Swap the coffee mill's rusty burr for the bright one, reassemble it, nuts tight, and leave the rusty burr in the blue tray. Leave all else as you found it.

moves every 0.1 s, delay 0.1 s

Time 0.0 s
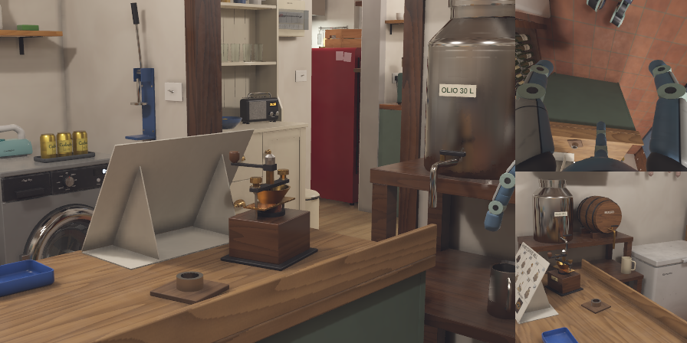C510 R580548432500600499411499455142t500418647i571541647m429541647e639481368

hold
R500498500
R500493500e500493500
R500486500e500486499
R500480501e500481499
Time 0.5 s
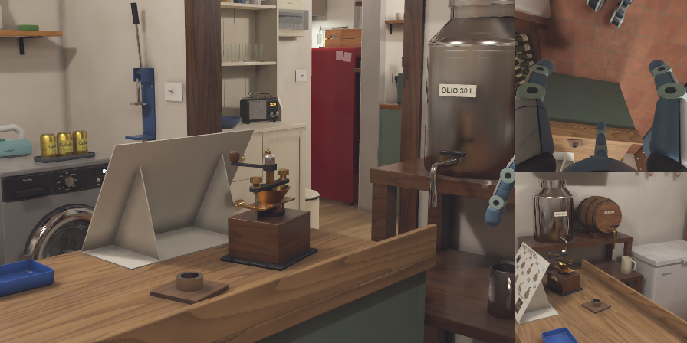C510 R581545431500600499411499455142t500418647i571541647m429541647e639480368

R500476501e500480499
R500474500e500479499
R500475500e500479500
R500478500e500479500
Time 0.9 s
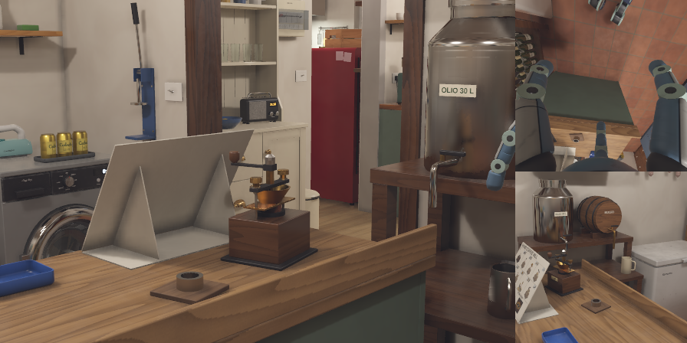C510 R581535432500600499411499455142t500418647i571541647m429541647e639472367

R500479501e500479500
R499480501e500479500
R499480500e500478499
R500479500e500477499
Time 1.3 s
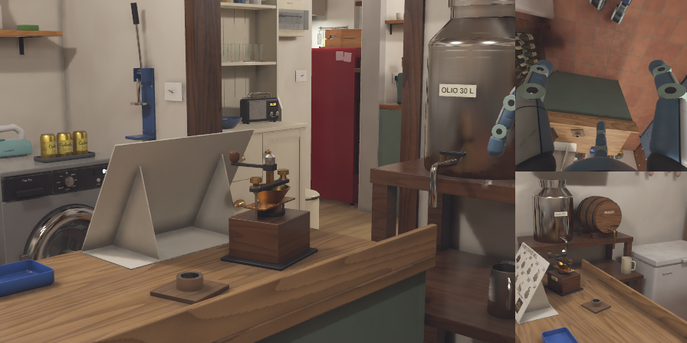C510 R580525432500600499411499455142t500418647i571541647m429541647e639463367

R500478501501500500500e500477499
R500479501e500477499
R500481500e500477499
R500485499499500500500e499477500
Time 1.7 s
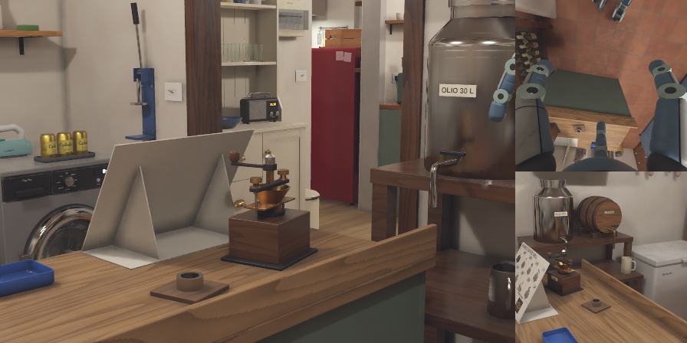C510 R580516432500600500411500455142t500418647i571541647m429541647e639453367

R500491499e499480500
R500499500
hold
hold
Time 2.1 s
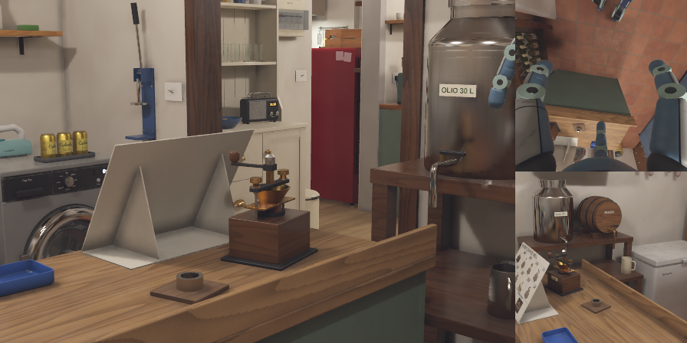C510 R580514432500600499411499455142t500418647i571541647m429541647e638445367

hold
hold
hold
B505500500
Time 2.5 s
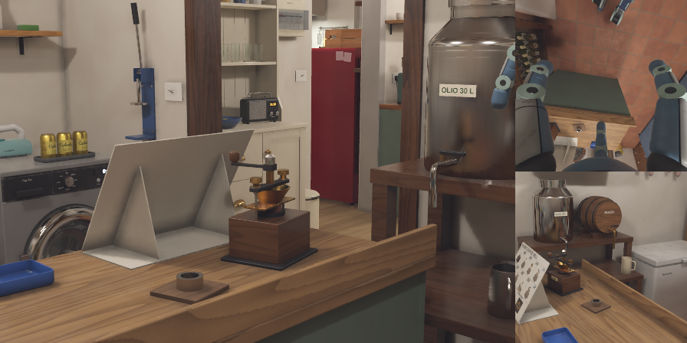C510 R581513432500600499411499455142t500418647i571541647m429541647e638445367

B511500500
B519500500
B527500500
B534501501
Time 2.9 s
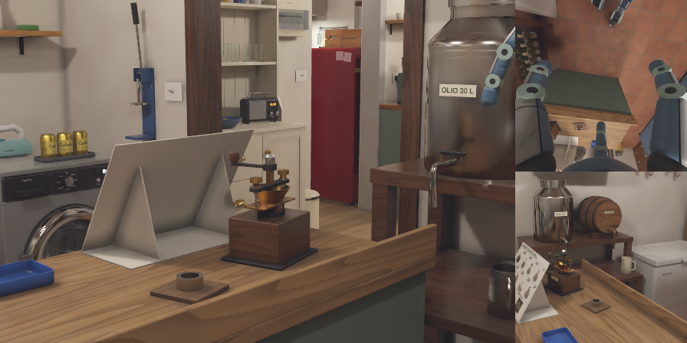C510 R578513436499600500411499455142t500418647i571541647m429541647e637445371

B540501501
B546500501
B552500500
B556501500
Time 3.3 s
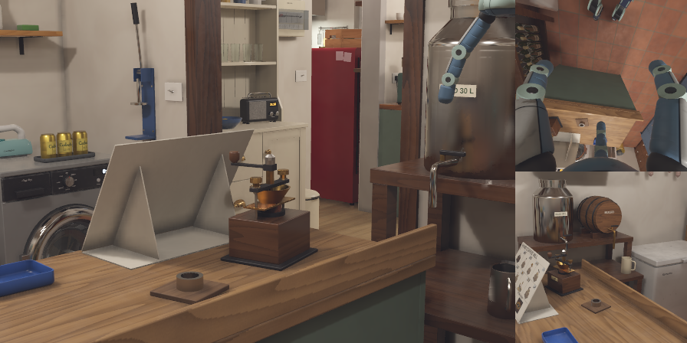C510 R569513453499600500411499455142t500418647i571541647m429541647e629445386

B560501501
B564501501
B568500501
B569500501
